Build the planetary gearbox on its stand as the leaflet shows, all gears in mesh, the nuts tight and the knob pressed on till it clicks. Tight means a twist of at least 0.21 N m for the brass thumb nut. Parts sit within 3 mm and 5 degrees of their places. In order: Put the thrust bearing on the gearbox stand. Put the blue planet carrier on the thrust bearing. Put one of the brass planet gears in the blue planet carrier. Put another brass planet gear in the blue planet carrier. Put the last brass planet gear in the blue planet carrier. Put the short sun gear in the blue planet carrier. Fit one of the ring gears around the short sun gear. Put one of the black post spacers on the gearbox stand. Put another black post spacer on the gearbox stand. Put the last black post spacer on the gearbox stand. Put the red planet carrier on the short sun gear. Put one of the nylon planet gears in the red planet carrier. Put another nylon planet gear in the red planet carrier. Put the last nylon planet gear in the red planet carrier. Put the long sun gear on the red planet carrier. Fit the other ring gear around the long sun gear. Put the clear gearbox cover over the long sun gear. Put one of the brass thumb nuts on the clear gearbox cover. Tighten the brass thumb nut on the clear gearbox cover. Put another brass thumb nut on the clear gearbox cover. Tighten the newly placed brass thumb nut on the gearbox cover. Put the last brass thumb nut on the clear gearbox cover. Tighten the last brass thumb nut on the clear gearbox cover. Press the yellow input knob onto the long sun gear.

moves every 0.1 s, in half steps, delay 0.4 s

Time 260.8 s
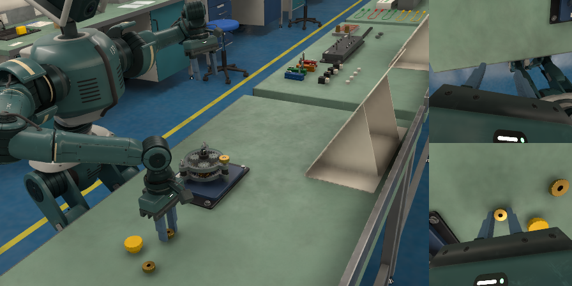C527 R463666453500600500448500415027e391591442 L488622606513598484422500437061e466601681

R500458500e496474501
R500456500e498476502
R500466502
R500480500
hold
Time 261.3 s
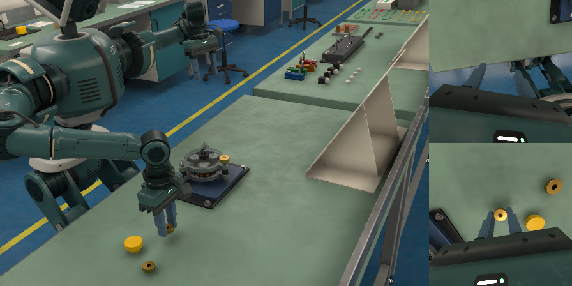C527 R463661453501600499448500415026e390590442 L488622606513598484422500437061e466601681

R500498500
hold
hold
hold
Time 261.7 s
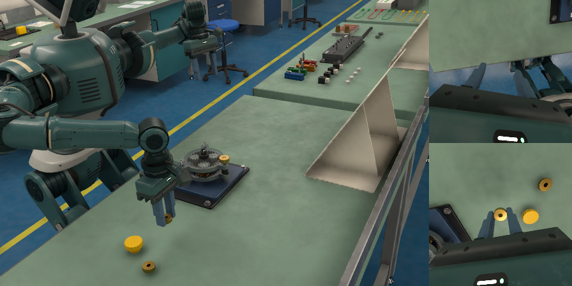C527 R463654452501600500448500415026e390586442 L488622606513598484422500438061e465601681

R500480500
R500456502
R503432507500496500500
R505418517500486500500
R513428547500464500500
R522450576500442502500
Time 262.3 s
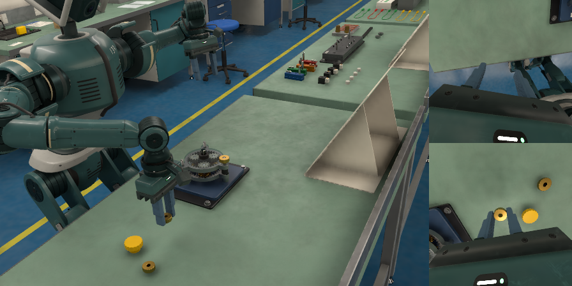C527 R463653453500600500448500414026e390586442 L488622606513598484422500437061e465601681

R525476589500432502500e545482521
R526494595500428500500e548486524
R528500597500426500500
R528500597500426500500
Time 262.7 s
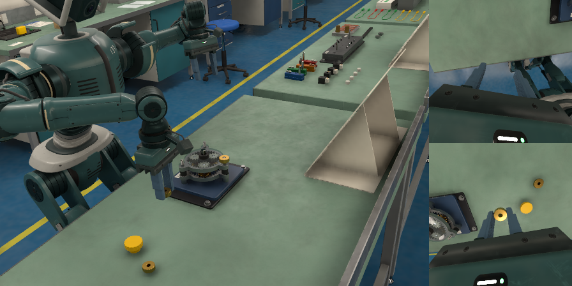C527 R465637458501600500461500408026e390580443 L488622606513598484422500437061e465601681

R528502595500426500500
R526502595500426500500
R526500595500426500500
R528500595500426500500
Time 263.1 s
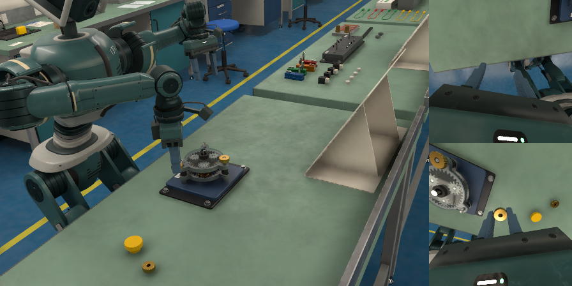C527 R471634478500600500515500401026e402577449 L488622606513598484422500437061e466601681

R527500593500428500500
R525500589500432500500
R521504578500440500500
R518508563502450500500
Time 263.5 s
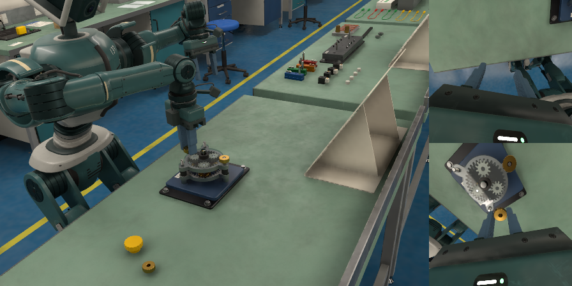C527 R477634500500600500566500425026e415577457 L488622606513598484422500437061e466601681

R513514545502464500500
R508522532500476498500
R504522519500486498500
R501518506
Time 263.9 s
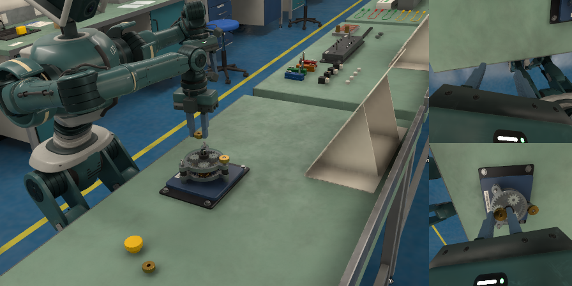C527 R482635519500600500595500468026e427579469 L488622606513598484422500437061e466601681

R500512500
R500504498500500500500
hold
hold
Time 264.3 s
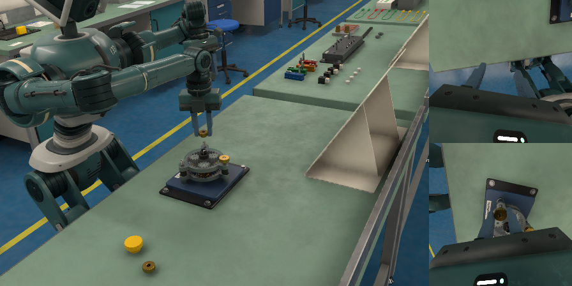C527 R484639527500600500599500489026e431582474 L488622606513598484422500438061e466601681

hold
R500506500e498494500
R500512498
R498512500
R498514500
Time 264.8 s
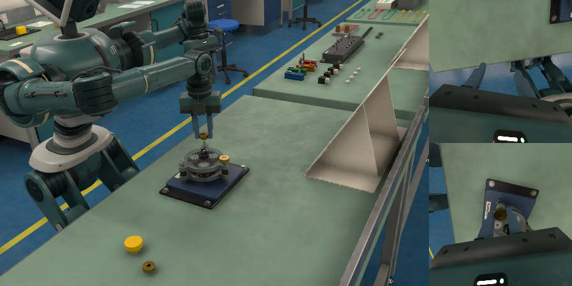C527 R484640527500600501599500489026e431582474 L488622606513598484422500437061e465601681

R500514500
R500512500
R500506500
R500502500
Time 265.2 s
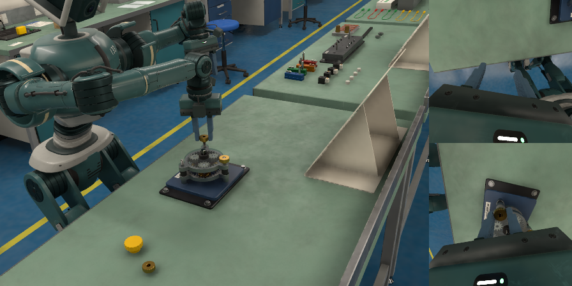C527 R484642527500600501599500489026e431582474 L488622606513598484422500437061e465601681

hold
hold
R500502500500544500500
R500502500500586500500
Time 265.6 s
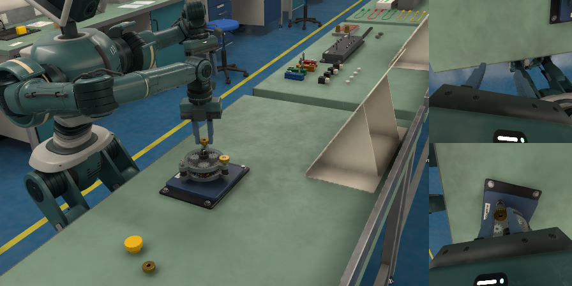C527 R484644527500600501599500489026e431583473 L488622606513598484422500437061e465601681

R500502500500600500500
R500502500502602500500
R500502500502602498500
R500502500500602498500
R500502500500602500500
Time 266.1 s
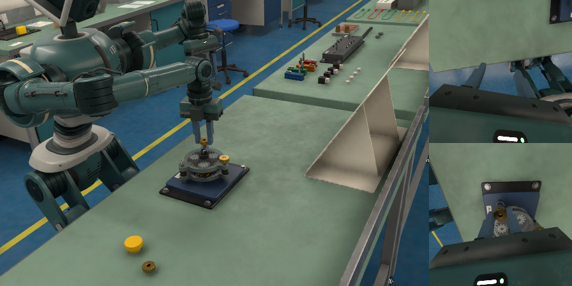C527 R484645527500600500591500458026e431583474 L488622606513598484422500437061e465601681

R500502500502602500500e501486506
R500502500502602500500
R500502500502602500500
R500502500502602500500
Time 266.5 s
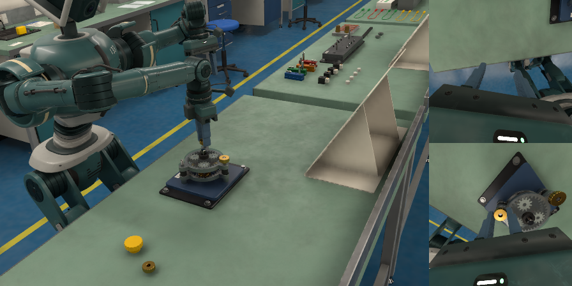C527 R484645527501600500534500406026e431581474 L488622606513598484422500437061e465601681

R500502498502602500500
R500502498500602500500
R500502498500602500500e496478507
R500502498500602500500
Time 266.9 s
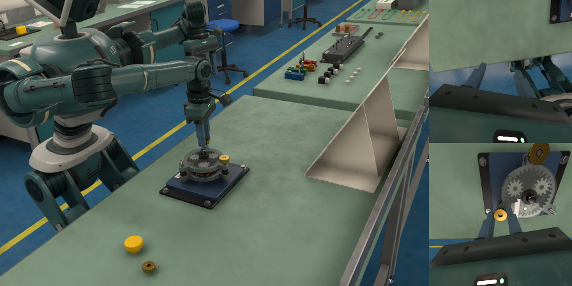C527 R484645527501600500458500409026e431578475 L488622606513598484422500437061e465601681

R500502498500602500500
R500502498500602498500
R498502498500594498500
R498502498500558500500
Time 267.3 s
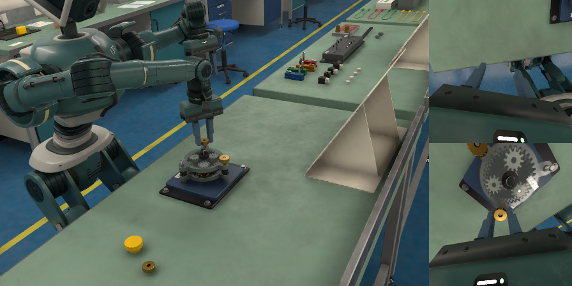C527 R484645527500600500406500465026e431574477 L488622606513598484422500437061e465601681

R498502498500520500500
hold
hold
R498502498500498500514
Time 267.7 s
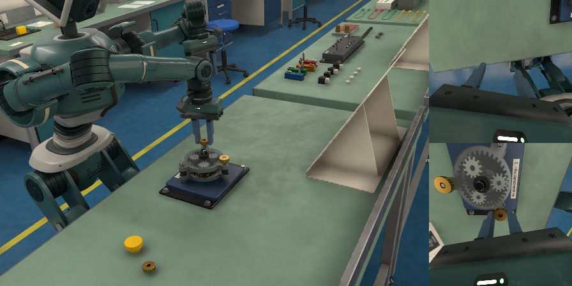C527 R484645527500600500408500539026e430570478 L488622606513598484422500437061e466601681

R498502498500498500508
hold
R502498500500500500500
R502498500500492500500
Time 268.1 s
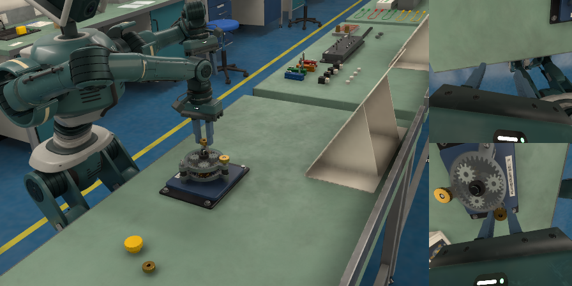C527 R484645527500600500412500547026e430570479 L488622606513598484422500437061e466601681

R500500502500454500500
R500502500498414500500
R500502500498396500500
R500502500500392502500
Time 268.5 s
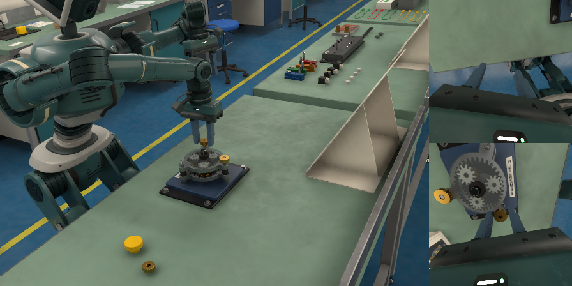C527 R484645527500600500412500547034e430570478 L488622606513598484422500438061e466601681

R500502500500392502500
R500502500500392500500
R500500500498392500500
R500500500498392500500
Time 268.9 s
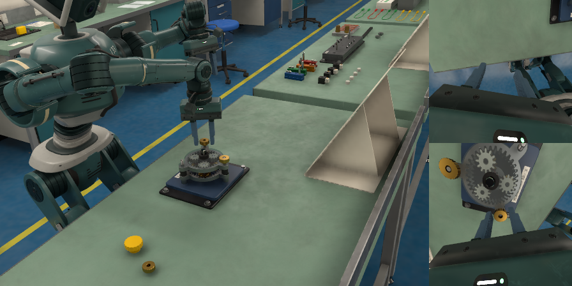C527 R484645527500600500400500494034e431573477 L488622606513598484422500437061e466601681

R500500502500392500500
R500500500500392500500
R500500500498392500500
R500500500498392500500e500506498
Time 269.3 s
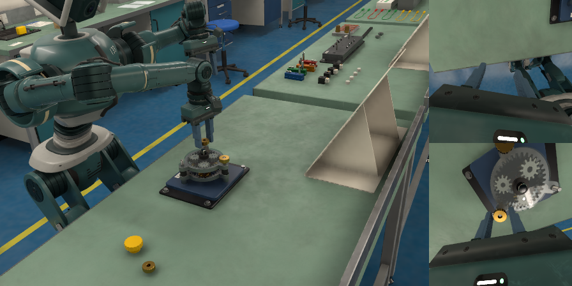C527 R484645527500600500437500422034e431577475 L488622606513598484422500437061e466601681

R500500502500392500500
R500500500498392500500
R500502500498392500500
R500500500500392502500
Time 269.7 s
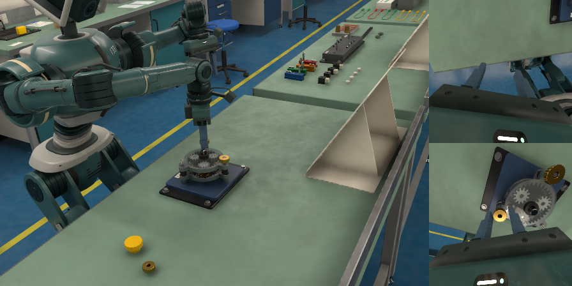C527 R484645527500600500515500401034e431581474 L488622606513598484422500437061e466601681

R500500500500392502500
R500500500498394500500
R500500500498392500500
R500500500500392500500
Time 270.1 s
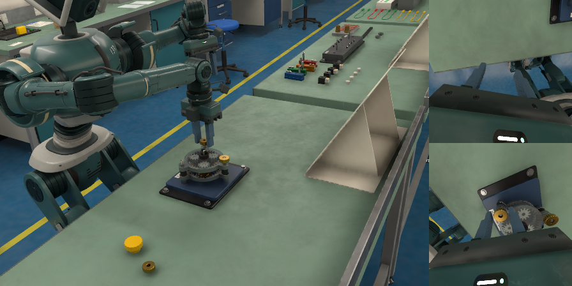C527 R484645527500600500583500444034e431583474 L488622606513598484422500437061e465601681

R500500500500392500500
R500500500498392500500
R500500500498392500500
R500500500498392500500
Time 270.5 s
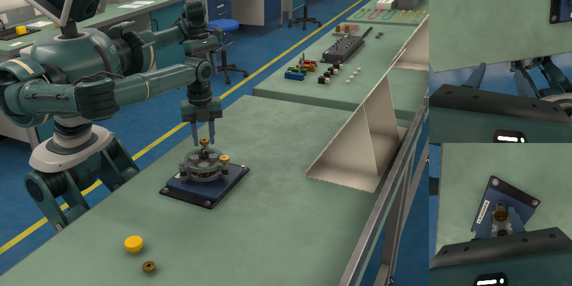C527 R484645527500600500597500524034e432585473 L488622606513598484422500437061e465601681

R500500500498394500500e500502500
R500500500498392502500
R500500500498392502500
R500500500500400500481
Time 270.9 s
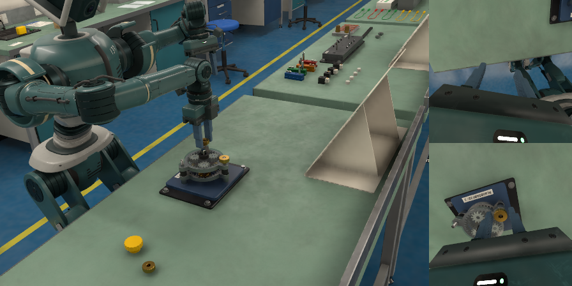C527 R484645527500600500547500588034e432588473 L488622606513598484422500437061e465601681

R500500500500438500500
hold
hold
R500500500500506500500
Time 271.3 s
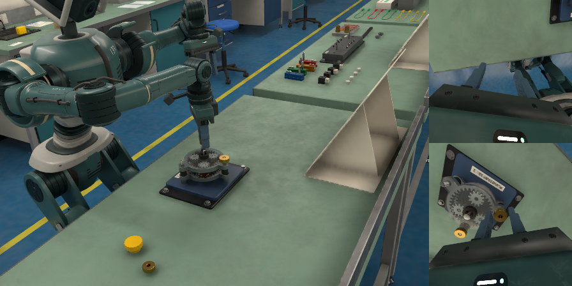C527 R484645527500600500467500594034e432589473 L488622606513598484422500437061e466601681

R500500500500544500500
R500502500500586500500
R500502500500604500500
R500502500502606500500e498488500
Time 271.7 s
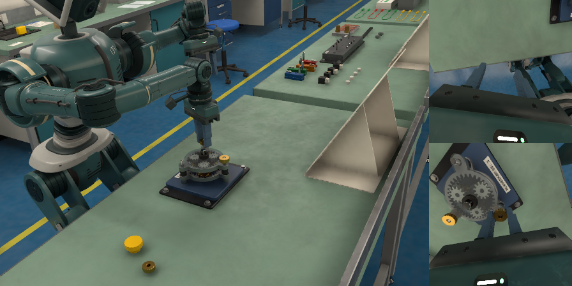C527 R484645527500600500443500582026e432589473 L488622606513598484422500437061e466601681

R500502500502608500500
R500502500502606500500
R500502500502606498500
R500502500502606498500
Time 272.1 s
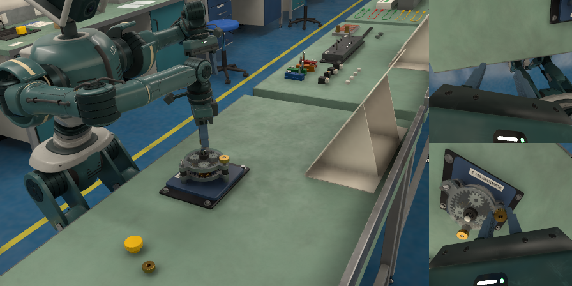C527 R484645527500600500493500600026e432588473 L488622606513598484422500437061e466601681

R500502500502608498500
R500500498502608500500
R500500498502606498500
R500502498500606498500
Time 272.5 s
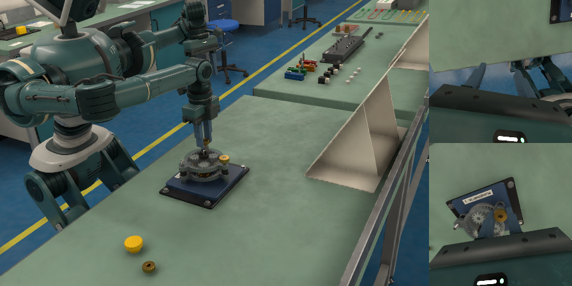C527 R484645527500600500568500573026e432586473 L488622606513598484422500437061e465601681

R500502498500608500500e498484502
R498502498502606498500
R498502498500606498500
R498502498500608500500
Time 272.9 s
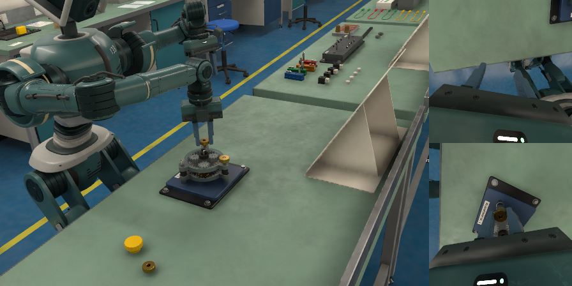C527 R484645527500600500600500500026e432585474 L488622606513598484422500437061e465601681

R498502500500608500500
R498502500500606500500
R498502500502606500500
R498502500502606500500e497484504
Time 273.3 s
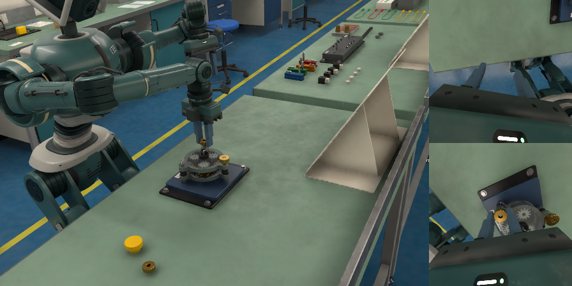C527 R485645527500600500568500427026e431582474 L488622606513598484422500437061e465601681

R498502500502606500500
R498502500502606500500
R498502500502606500500
R498502500502606500500
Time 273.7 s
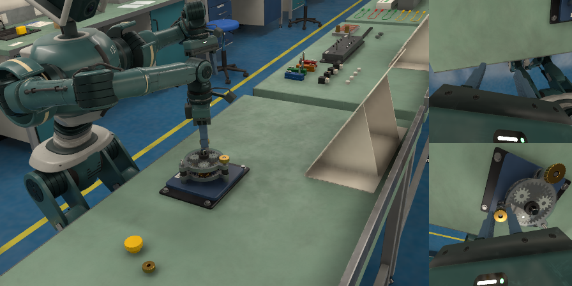C527 R485645527500600500492500400026e431580475 L488622606513598484422500437061e465601681

R498502500502606498500
R498502500502606498500
R500500500502606500500
R500500500502600500500
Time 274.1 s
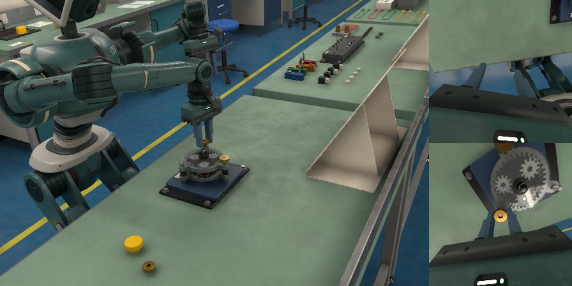C527 R485646527500600500422500438026e431576476 L488622606513598484422500437061e466601681

R500500500500562498500
R500500500500520500500
hold
hold
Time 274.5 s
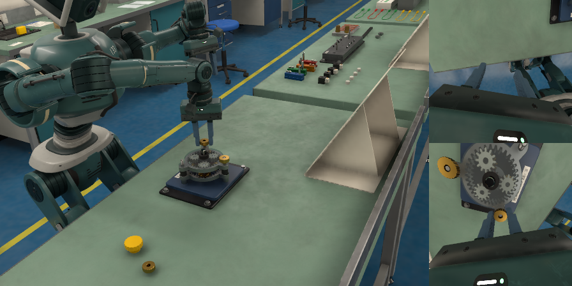C527 R484646527500600500401500514026e431573477 L488622606513598484422500437061e466601681

R500500500500500500515
R500500500500500500508
hold
hold
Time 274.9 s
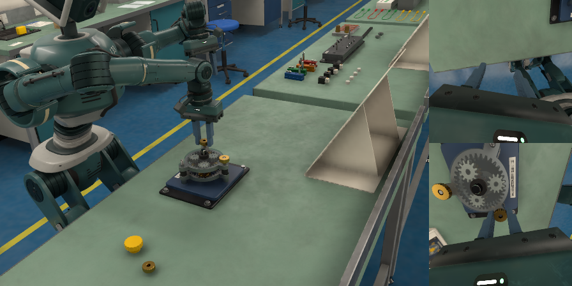C527 R484646527500600500408500540026e431572478 L488622606513598484422500437061e466601681

R500500500500476500500
R500500500500432500500
R500500500500402500500e501510494
R500500500498394500500
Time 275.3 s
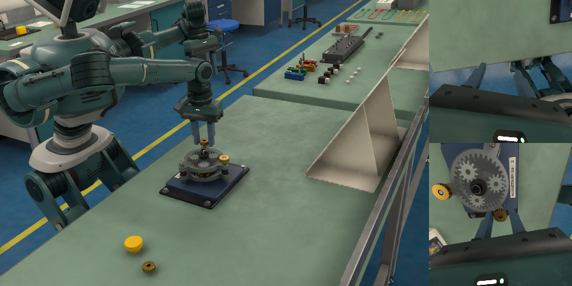C527 R484646527500600500409500540034e431572478 L488622606513598484422500437061e466601681

R500502500498394500500
R500502500500394500500
R500500500500394500500
R500500500498394500500
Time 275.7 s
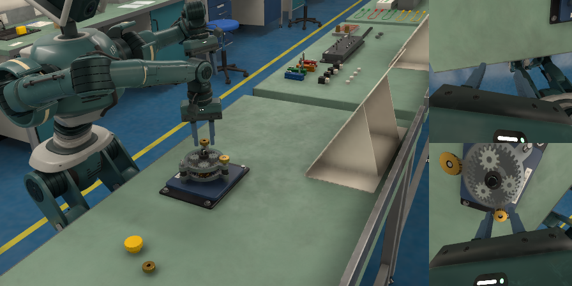C527 R484645527500600500401500487034e431574477 L488622606513598484422500437061e465601681

R500500500498394500500
R500500500498394500500
R500500500498394500500
R500500500498394502500
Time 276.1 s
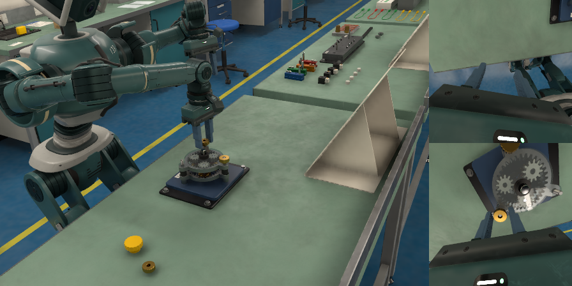C527 R484646527500600500442500419034e431577475 L488622606513598484422500437061e465601681

R500500500500394502500
R500500500500394500500
R500500500500394500500
R500500500498392500500
